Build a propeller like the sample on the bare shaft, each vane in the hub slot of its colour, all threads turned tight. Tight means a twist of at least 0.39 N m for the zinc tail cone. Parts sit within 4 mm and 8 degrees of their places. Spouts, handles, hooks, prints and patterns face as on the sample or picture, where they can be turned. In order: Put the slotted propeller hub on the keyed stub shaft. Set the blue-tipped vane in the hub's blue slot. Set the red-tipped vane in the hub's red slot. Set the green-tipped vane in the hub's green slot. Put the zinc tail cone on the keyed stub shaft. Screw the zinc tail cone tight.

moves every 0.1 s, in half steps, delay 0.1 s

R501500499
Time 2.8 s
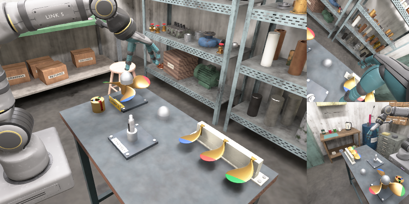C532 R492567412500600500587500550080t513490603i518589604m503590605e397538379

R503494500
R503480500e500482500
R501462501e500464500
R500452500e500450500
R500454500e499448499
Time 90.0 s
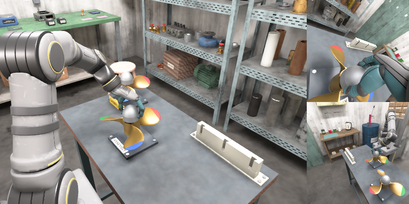C532 R481612411499600501594501466050t516507605i518570606m504571605e448535344

R500500494497620500500
R500498494497584500500t498517498i499490499m500495499
R499498496499520501500t500504500i500498500m500499500
R500498497499458501500t501500500i500501500m500501500
R500498497499404501500t501499500i500502500m500502500
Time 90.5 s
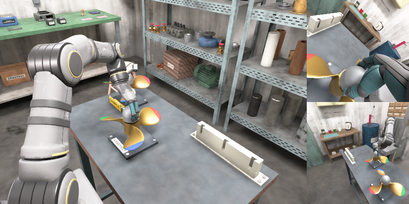C532 R481612411500600500545500411051t515506605i518570606m504570605e450545359

R500498497497374500500t499499500i500502500m500502500
R500498500499360499500t499498500i500503500m500503500
R500498500499356499500t499497500i500504500m500504500
R500500500499356499500t499497500
R499500499499358499500t499499500i500503500m500503500
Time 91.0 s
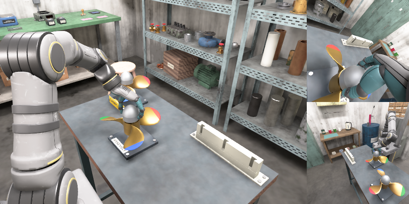C532 R481612411500600500598500478058t516503605i518574606m504574605e448534342

R499500499500358500500t498500500
R499500499501366501500
R501498499501390501500t498501500i499500500
R503498500503414500500
R503498500501430499500
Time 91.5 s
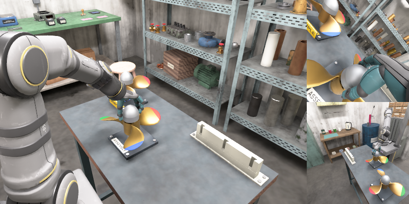C532 R480613410500600499569501573062t514501605i518577606m504577605e450529322

R503500500501434499500
R503498500500436500500
R504498499500436500500
R503498500500434500500
R500498500501434501500
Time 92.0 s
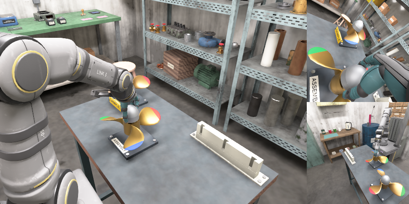C532 R480612410500600499524501597062t513502605i517577606m504577605e452529320

R500500500501422501500
R500498500501398501500
R501498501503374500500
R501498501503360500500e519534614
R503498500503356500500
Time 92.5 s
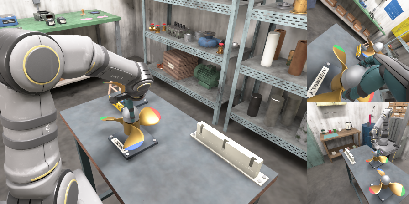C532 R480612410500600499458501591062t513502605i517577606m504577605e453530331

R501500499501356501500
R503500497499358501500t500504500i500496500m500495500
R501502496499358501500e528566589
R503500497499368501500t500504500m500495500
R501500499499386501500t500504500i500496500m500495500
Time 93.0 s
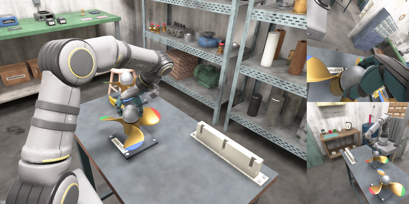C532 R480612410501600501400501504056t513504605i517574606m504574605e460542354

R501498499499416501500t500499500m499500500
R501498499500452500500t499499500i500496500m500501500
Rt499504500i500499500m500498500
Rt499515499i500494499m501495499
Rt500524498i500488499m500492499
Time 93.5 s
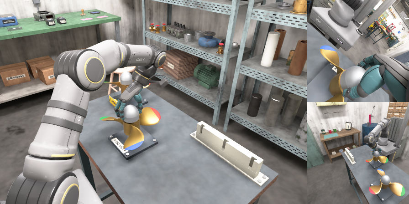C532 R481612410500600500414500449055t514504605i517571606m503572605e461549361

Rt500525497i500486499m500492499
R500498497500514500500t500525496i500485498m500490498
R500498497500540500500
R499498499501574501500t501525496e494470472
R499498499501608501500
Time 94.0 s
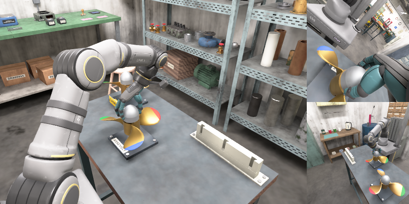C532 R481612410500600500408500460051t513507605i518570605m503570605e461548360

R500498500500630500500
R500498500500640500500
R500498500500642500500
R501498499501642501500
R503498500501642501500
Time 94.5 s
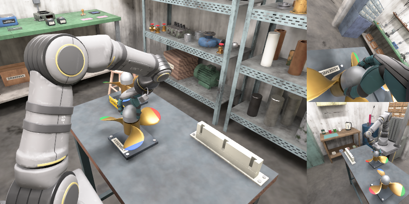C532 R480613410501600500417500556050t513507605i518570605m503570605e457536346

R504498499500642500500
R503498497500630500500
R503498497500604500500
R504498499501580499500t503523496i499483498
R504498499501568499500
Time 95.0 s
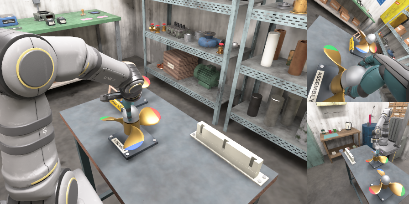C532 R480613410500600500499500600050t513509605i518572605m503572605e452529323

R504498499501564499500
R503498497500564500500
R503498497499562499500
R503498497499564499500
R504498499499564499500
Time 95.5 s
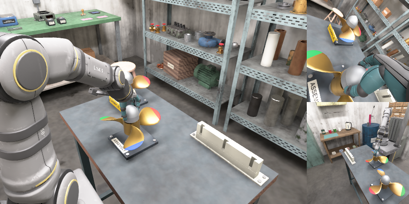C532 R480613411499600500546500589050t515509604i518572605m503572605e451529319

R506498497499580499500
R506498497499604499500
R506498497497626497500
R506498497497638497500t499521496m500488498e488522598
R506498497497642497500
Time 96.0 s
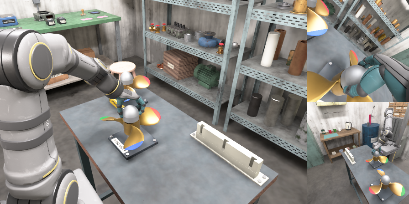C532 R480613411499600500590501544050t516509605i518572605m503572605e450529327

R504498496497642497500
R503498494497644497500
R503498494497644500500t498524497m501491499
R503498494497632500500
R500498494497612500500
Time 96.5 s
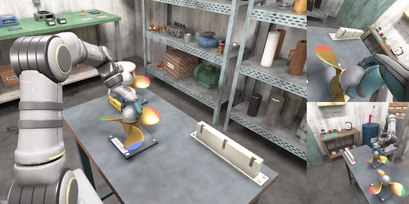C532 R481613411500600500574500433050t516506604i518570605m504570605e448539351

Rt499513499i499493499m500496499
R500498497499502501500t501501500i500501500m499500500
R500498497499438501500t501500500i500502500m499501500
R500498497500392500500t500499500i500502500m500502500
R500498497500368500500t499499500i500502500m500503500
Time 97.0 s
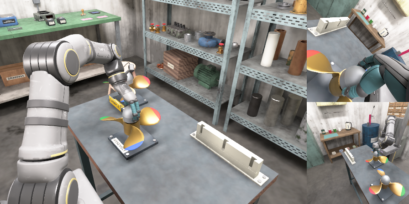C532 R481613411500600500562500422054t517504605i518571605m503571605e449543357

R501498499499358499500t499498500i500503500m500503500
R500498500499356499500t498495500i500505500m500505500
R500498500500358500500t497497500
R500498500500358500500t497499500
R499500499500358500500t498501500
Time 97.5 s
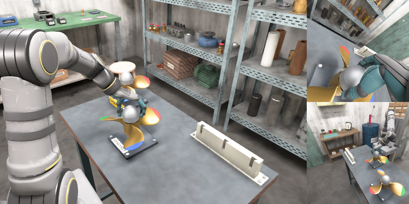C532 R481613411500600499599500517064t515500605i518577605m503576605e448532336

R499500499501372499500
R499498499503398500500t499501500
R503498500503420500500t499501500
R503498500501432501500
R503498500500436500500
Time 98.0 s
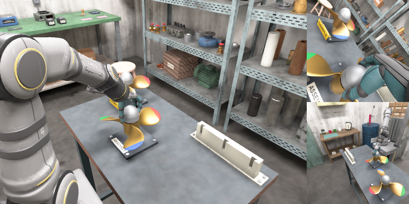C532 R480613410500600500553500585063t513501605i518577605m503577605e450529320

R503498500500436500500
R503498500500436500500
R503498500500436500500
R501498501501436499500
R500498500503418500500
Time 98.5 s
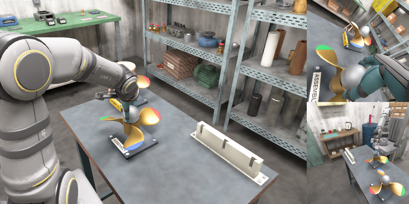C532 R480613410500600499507501600063t513501605i518577605m503577605e452529321

R500498500501392501500
R501498501501370501500
R501498501503360500500e519538617
R503500500501356501500
R501500499501356501500i500498500m500499500
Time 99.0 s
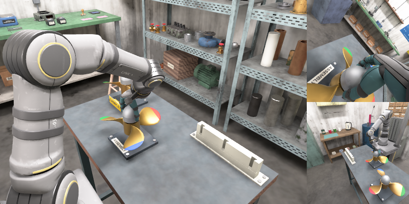C532 R480612410501600500428500570063t513501605i518577605m503577605e455532337

R501500496499358501500t500505500i500494500m500495500
R501500496499358501500
R501500496499370501500t500505500i500494500m500495500e516558569
R501500499499390501500t500505500i500494500m500495500
R501498499499424501500t500499500i500499500m500495500
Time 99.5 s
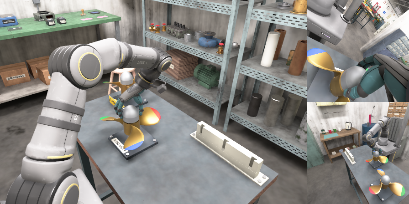C532 R481613410500600500404500471054t513505605i518571605m503572605e461545358

R501498499500460500500t499506500i499496500m500499500
Rt499517499i499491500m500497500
Rt500526497i499486499m500494499
Ri500485499
Rt500525496i500484498m501491498
R499500499501518501500
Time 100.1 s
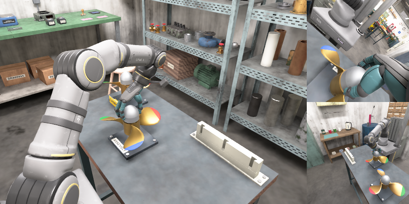C532 R481613410500600500414500448051t514507605i518570605m503571605e461549362

R499500499500546500500
R499498499500582500500m500492499
R500498500500612500500e487454451
R500498500501632501500
R500498500500640500500
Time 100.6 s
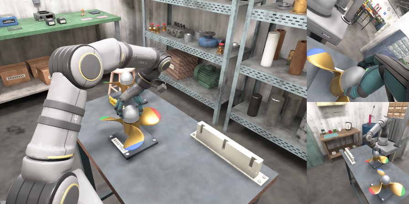C532 R480613410500600500401500487050t513507605i519569605m504571605e461544357

R501498501500642500500
R501498501500642500500
R503500500500642500500
R504500499500642500500
R506500497500626500500
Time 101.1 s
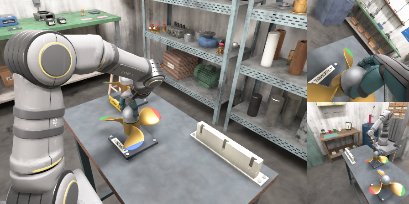C532 R480613410500600500442500582050t513507604i519569606m504571605e454532335

R506500497501600499500
R507500499501576499500
R507500499500566497500t502522497i498481497m500489498
R506500497499562499500
R504500499499562499500
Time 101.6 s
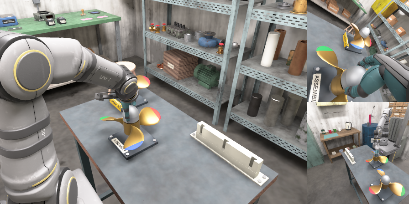C532 R480613411500600500511500599050t513509604i519571605m504573605e452529320

R506500497500562500500
R506500497499562499500
R506500497499564499500
R507500496497582497500
R507500496499608499500
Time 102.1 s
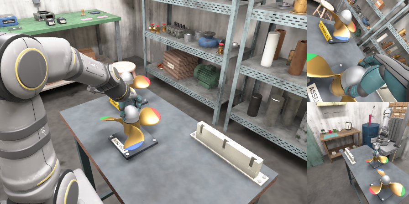C532 R480613411499600500559500581050t514509605i518571605m503572605e450529321

R507500496497630497500
R507500496497640497500
R506500494497644497500e484534610
R504500493499644499500t497523496
R504498493497644500500
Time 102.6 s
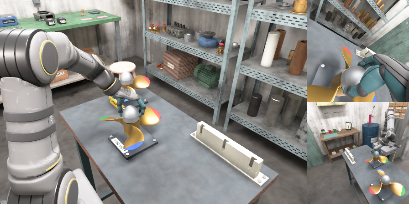C532 R480613411499600501599501512050t515508605i518571605m503571605e449532337

R503500491497642500500
R501500493496630501500i499483498m500492499
R499498493496612501500t497524496i499485498
R499498493496560501500t498512500i500493500m500497500
R499498496497496500500t501500500i500501500m500501500
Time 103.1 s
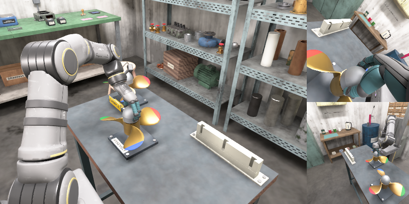C532 R481613411500600501553501415050t515507605i518569605m503570605e449544357

R499498496497432500500t501499500
R497500497499390499500t500499500i499502500m500502500
R499498499499366499500t498499500i500502500m500503500
R500498500499358499500t498498500i500503500m500504500
R500498500499356499500t498497500i500505500m500504500
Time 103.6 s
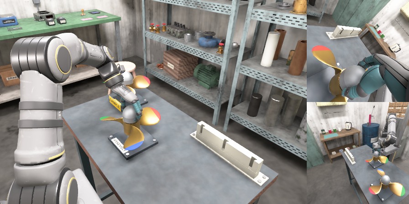C532 R481613410500600500584500445056t516503605i518572605m503572605e447538350

R500500500500356500500t498498500m500503500
R499500499500358500500
R500500497500358500500t499500500
R499500499500374500500t499501500
R501498499500400500500
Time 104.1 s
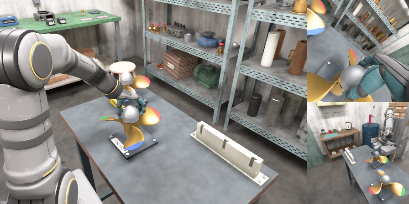C532 R480613410500600499587500550063t514501605i518577605m503576605e449529326

R503498500501424501500
R503498500501434501500
R503498500501438499500
R503498500501438499500
R503500500500438500500
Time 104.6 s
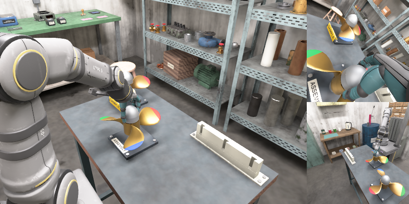C532 R480613410500600500544501590062t513502605i518577605m503577605e451529320

R503500500500436500500
R501498501500434500500
R500498500501418501500
R500498500501392501500
R501498501503370500500e511524603
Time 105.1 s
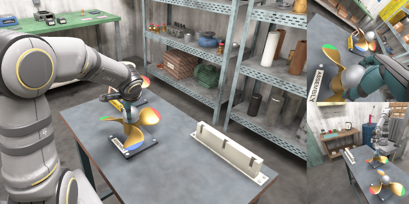C532 R480613410500600499490501600062t513502605i518577605m503577605e452529324

R501498501503360500500
R503498500503356500500
R503500497501356501500i500499500
R501500496500358503500t500504500i500495500m500495500
R501502496499358501500e525566586
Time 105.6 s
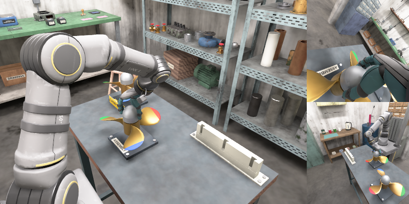C532 R480613410501600501409501542062t513502605i518577605m503577605e457537347

R500500497499370501500t500504500i500495500m500495500
R501500499499390501500t500504500i500495500m500498500
R501498499499424501500t500499500i500495500m500501500
R501498499500460500500t499501500i500499500m500499500
Rt499510500i500494500m500496500
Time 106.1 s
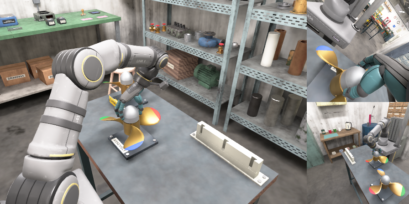C532 R481613410499600500411499454054t514505605i518571605m503572605e461549361

Rt500521498i499489499m500493499
Rt500525497i499485499m500492499
hold
R500498500500518500500t500529495i500482497m500491498
R500498500500548500500t500530495
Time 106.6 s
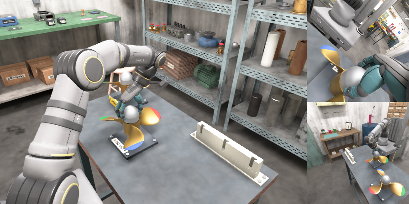C532 R481613410500600500414500448051t514506605i518570606m503570605e461549362

R499498499500586500500t500532493i499480496m501489498
R499498499500616500500e485452446
R500498500500620500500
R500498500501604501500
R501498501501584501500
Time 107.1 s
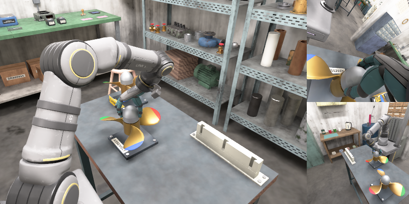C532 R480613410500600500400500508050t513507605i518569605m504570605e459542354

R503498500500574500500
R503498500500572500500
R503498500500570500500t503531494m500488498
R503498500500570500500
R503498500500570500500
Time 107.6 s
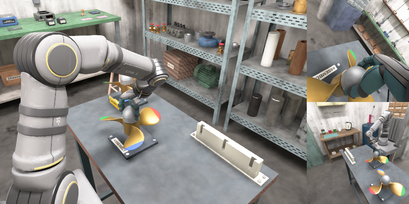C532 R480613410500600500427499568050t513507605i518570605m504571605e456535342

R504498499500572500500
R504498499500572500500
R504498499500570500500
R504500499499570499500
R506500497499570499500
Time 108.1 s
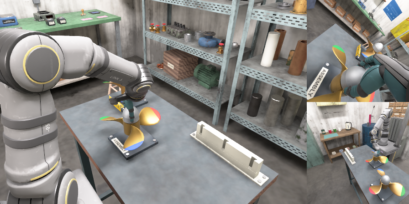C532 R480613411500600500473500596050t514508605i518570605m504571605e453530329

R504500496499572499500
R504500496500570500500
R504500496501566499500
R503500497500562500500t501529494i499477496m500486497
R503500497499562499500
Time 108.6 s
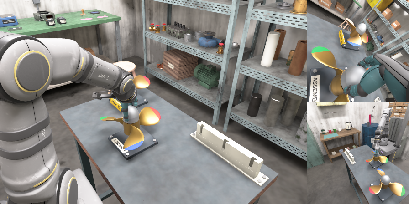C532 R480613411500600500526500597050t515509605i518571605m504572605e452529320

R503500497499564499500
R504500496499568499500
R504500496499570499500
R504500496499572499500
R504500496497572497500
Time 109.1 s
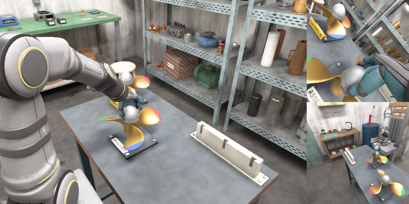C532 R480613411499600500569500572050t515509605i519571605m503572605e450529321

R506500494497572497500
R506500494499572499500
R504500493499572499500
R503500494499572499500t499529493
R503500494496574499500e486516559
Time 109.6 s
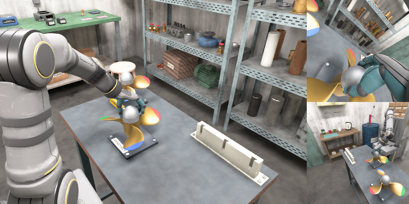C532 R480613411500600501597500526050t514508605i519571605m504571605e449530330

R504500493497570500500
R503500491497556500500
R503500489497542500500t507530494
R500498497500484500500
Rt510530494i496480496
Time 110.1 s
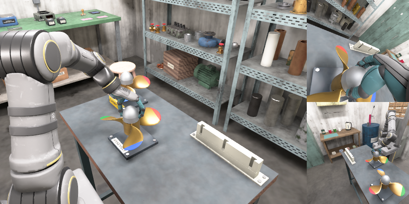C532 R481613412500600501599500485050t510508604i521569605m504571605e447533340

hold
R499498499
hold
R499498499497502500500t502531494m501489498
R500498500497524500500
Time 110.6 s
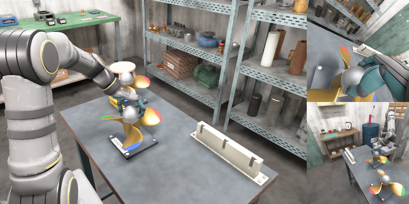C532 R481613411500600502600500498050t516508605i518570605m503570605e448532338

R501498499500552500500
R501498499500552500500
R500498497499534499500
hold
R500498497497504500500
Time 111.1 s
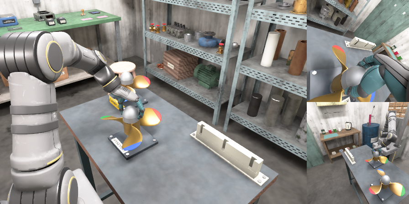C532 R481613412500600502596500473050t513508605i519570605m503571605e447535343

hold
hold
hold
R501498499500518500500
R501498499500534500500
R501498499499534501500t502530494m501487498
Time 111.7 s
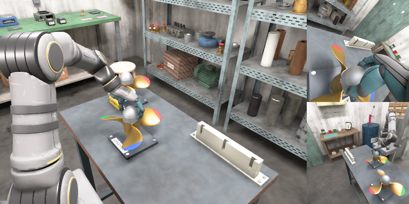C532 R481613411500600501596500471050t515508605i518570605m503571605e447535344

hold
R500498497
hold
hold
R500498497499506499500
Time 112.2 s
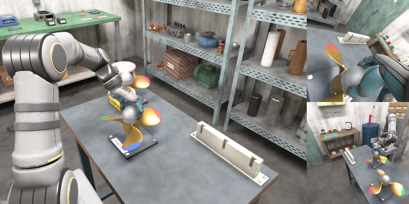C532 R481613411500600502590501456050t514508605i518570605m503571605e447537347

R501498496499534499500
R501498496499560501500
R501498496499554501500
hold
Rt508531494
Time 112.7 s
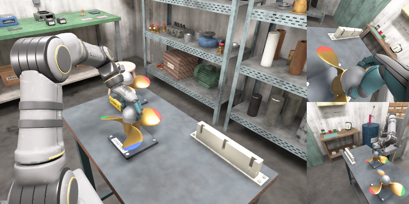C532 R481613412501600502578501438050t511508604i519569605m504571605e447540352

hold
hold
hold
R500498497499522501500
R500500497499536501500
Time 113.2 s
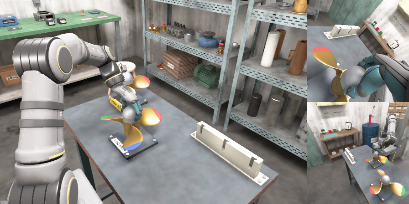C532 R481613411501600502573501432050t514507605i519569605m503570605e447540353

R500500497497534500500
hold
R500498497
hold
hold
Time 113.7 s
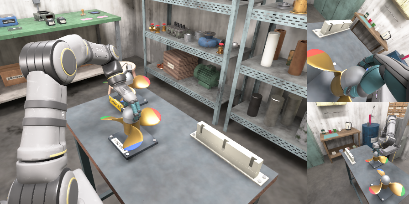C532 R481613411501600501560500420050t514507605i519569605m503570605e448543356

R500500497500520500500
R501500496500536500500
R501500496500534500500
hold
hold
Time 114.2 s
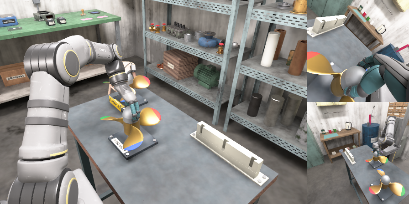C532 R481613411501600501548500412050t514507605i519569605m503570605e449545359

hold
hold
R501498499499520501500
R501498496499536501500
R501500496499534501500
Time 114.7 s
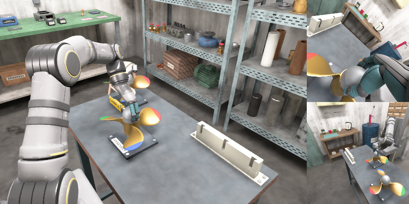C532 R481613411501600501545500411050t515507605i518569605m503570605e449545359

hold
hold
hold
R499498496500514500500
R499498496500524500500
